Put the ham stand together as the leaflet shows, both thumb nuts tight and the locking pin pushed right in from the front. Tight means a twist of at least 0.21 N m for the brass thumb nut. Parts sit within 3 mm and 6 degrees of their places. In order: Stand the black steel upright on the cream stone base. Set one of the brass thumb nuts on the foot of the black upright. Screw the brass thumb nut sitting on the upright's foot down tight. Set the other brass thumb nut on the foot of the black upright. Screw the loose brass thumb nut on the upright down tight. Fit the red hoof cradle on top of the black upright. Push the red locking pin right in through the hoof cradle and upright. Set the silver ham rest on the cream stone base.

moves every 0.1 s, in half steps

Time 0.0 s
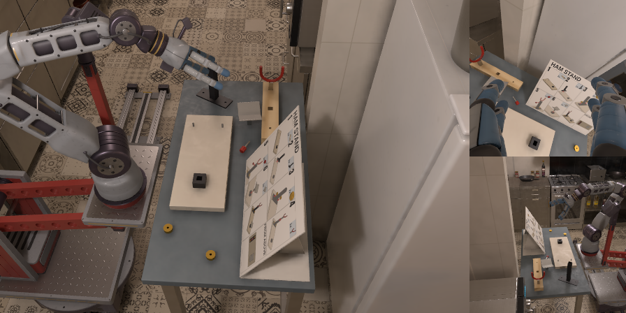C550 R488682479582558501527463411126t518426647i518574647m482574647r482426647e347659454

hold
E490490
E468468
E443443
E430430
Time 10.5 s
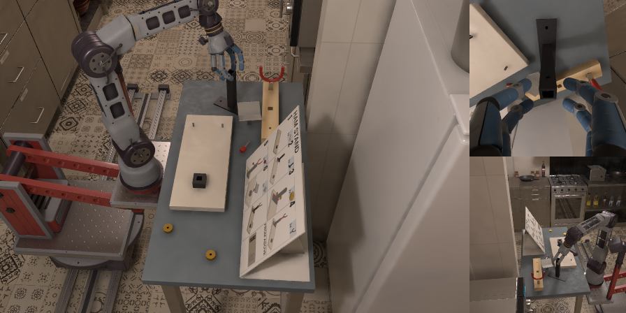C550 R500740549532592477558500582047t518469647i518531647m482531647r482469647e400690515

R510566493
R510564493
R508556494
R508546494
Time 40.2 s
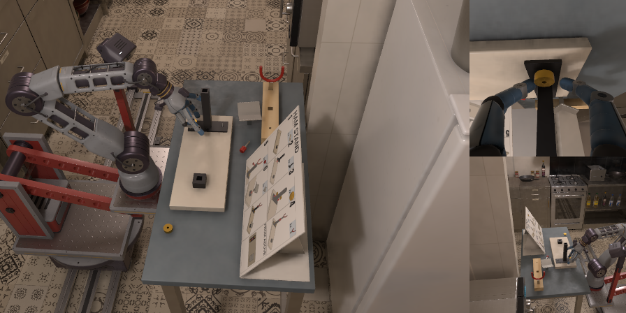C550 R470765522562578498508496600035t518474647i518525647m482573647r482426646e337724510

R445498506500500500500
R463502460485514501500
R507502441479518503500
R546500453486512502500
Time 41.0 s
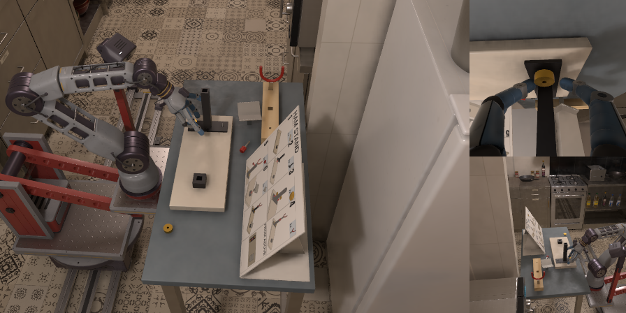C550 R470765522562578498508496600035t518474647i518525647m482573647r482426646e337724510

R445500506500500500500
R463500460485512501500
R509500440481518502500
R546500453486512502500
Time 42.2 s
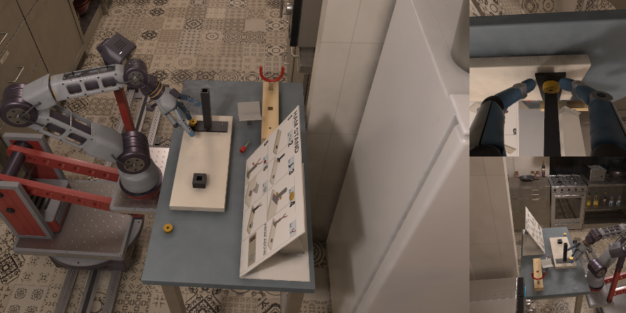C550 R463765517562578491512502599034t518475647i518525647m482573647r482426646e333729506

R553500495500500500500
R537502540514488498500
R494500556521484497500
R455498546514488498500
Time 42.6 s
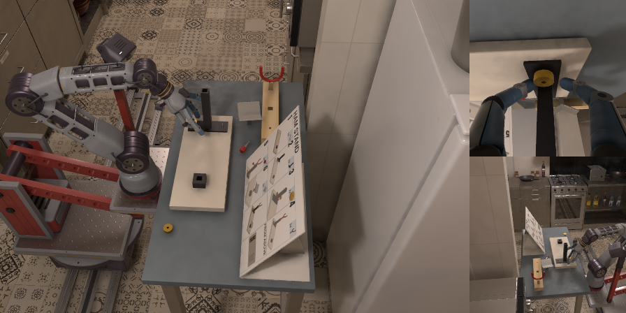C550 R470765522562578498508496600036t518474647i518525647m482574647r482426646e337724510

R445498524506494499500
R463500511
hold
hold
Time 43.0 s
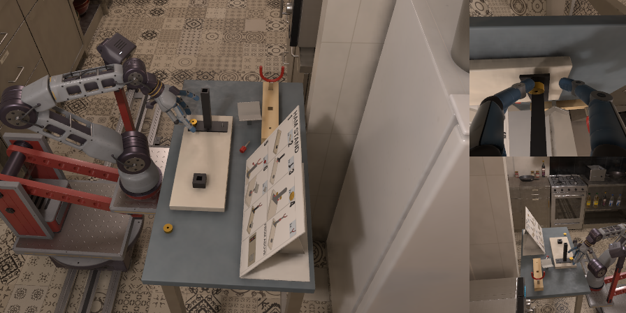C550 R462765525563578502505494600036t518473647i518525647m482574647r482426646e332730503

hold
R502500468489510501500
R508500438479518501500
R531502441480516501500
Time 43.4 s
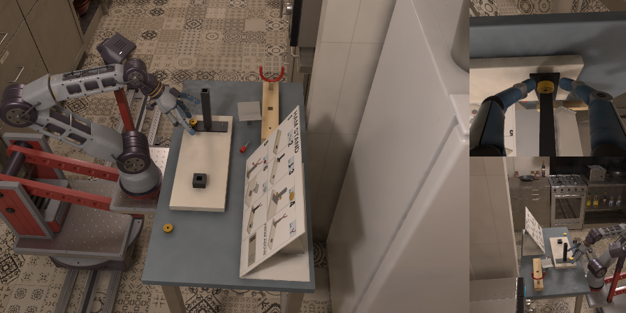C550 R463765519562578493511500599033t518475647i518525647m482574647r482426646e332729505

R552502471
R548502517506494499500
R518500551519484498500
R472498553519484498500
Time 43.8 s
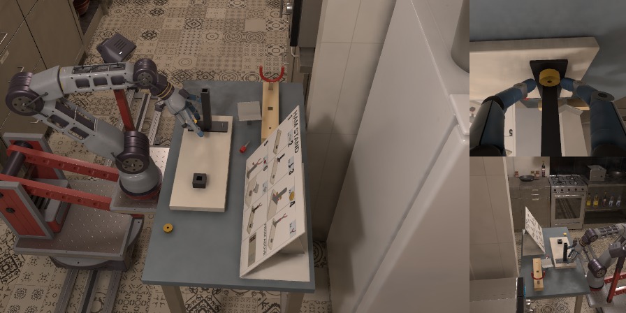C550 R470765520562578496509498600034t518476647i518526647m482574647r482426646e338724511

R445498529508492498500
R452500483492506502500
R483502446481518502500
R529502444481516502500
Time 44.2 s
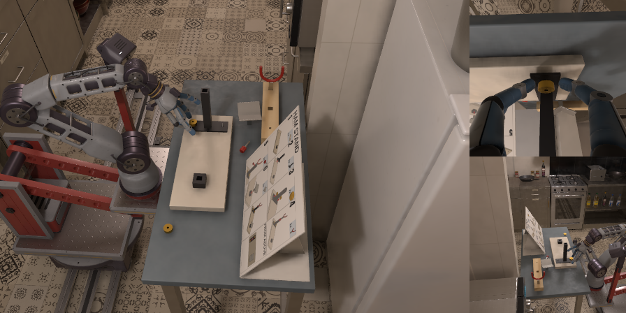C550 R463765519562578493511501599034t518475647i518525647m482574647r482426646e332729505

R553502472
R549500519508494498500
R516500552521484497500
R472498553519484498500
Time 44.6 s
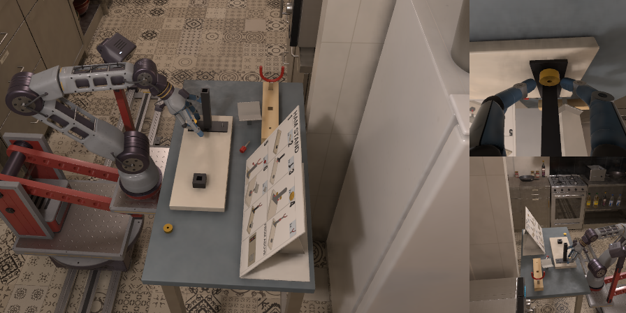C550 R470765520562578496509498600034t518476647i518526647m482574647r482426646e338724511

R445500529508492498500
R452502483492508502500
R483502446481518502500
R529502444481516502500
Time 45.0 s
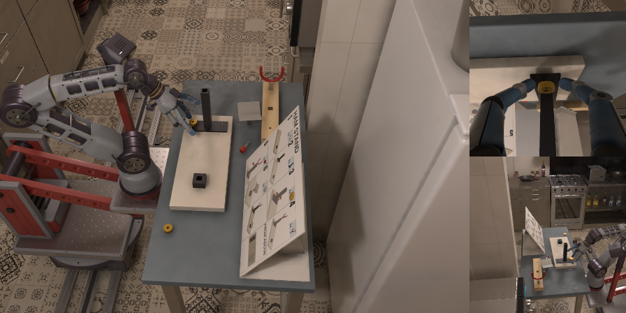C550 R463766519562578493511501599034t518475647i518525647m482574647r482426646e332729505

R554500470
R549500519506494499500
R517500554519484498500
R471498556519484498500
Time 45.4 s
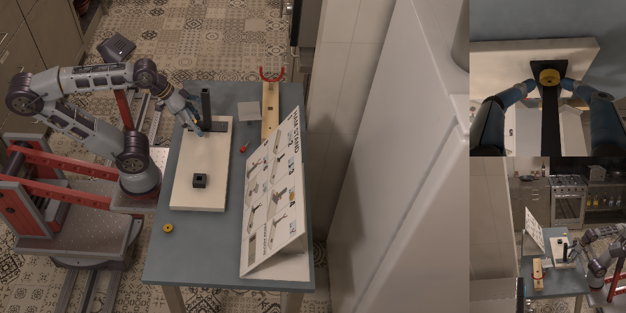C550 R470766520562578495509498600034t518476647i518526647m482574647r482426646e338724510

R445500529
R451500481494506501500
R485502445481516502500
R529502444481516502500
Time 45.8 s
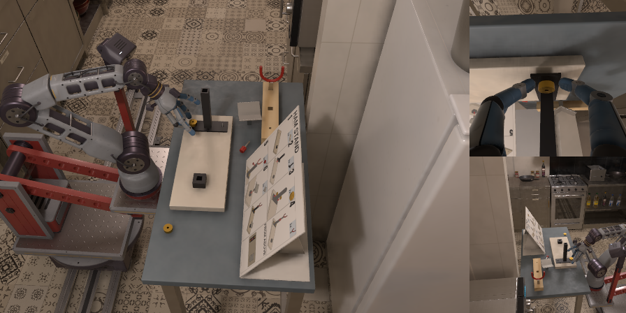C550 R463765518562578493510501599034t518475647i518525647m482574647r482426646e332729506

R553502472492508502500
R549500519508494498500
R517500554519484498500
R473498555518486496500
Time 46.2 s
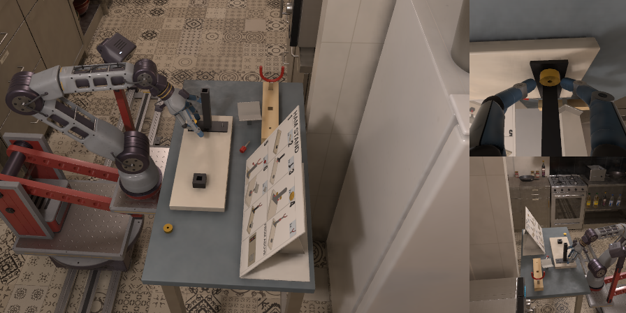C550 R470766518562578493511500599036t518476647i518527647m482574647r482426646e338724511

R445500529
R451500481494506501500
R483502446481516502500
R530502446482516504500
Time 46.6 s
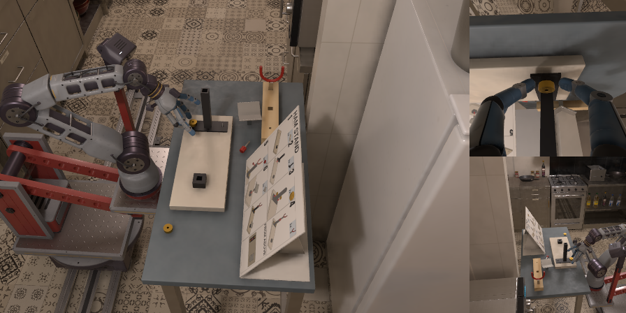C550 R463766518563578493511500599034t518475647i518525647m482574647r482426646e332730506

R555502471
R548500517506494499500
R516500552519484498500
R471498556518484496500
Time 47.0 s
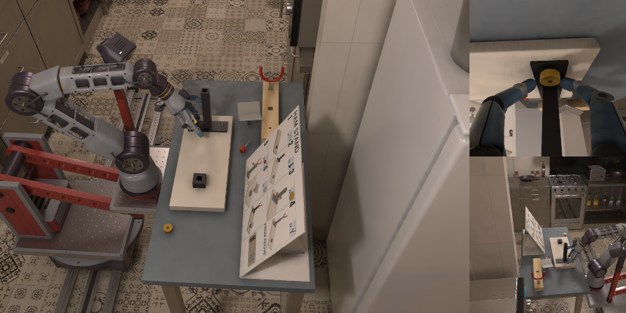C550 R470766518562578493511500599035t518476647i518527647m482574647r482426646e338724511

R447500532
R461502497498502501500
R493504472492510502500
R511504472492508502500
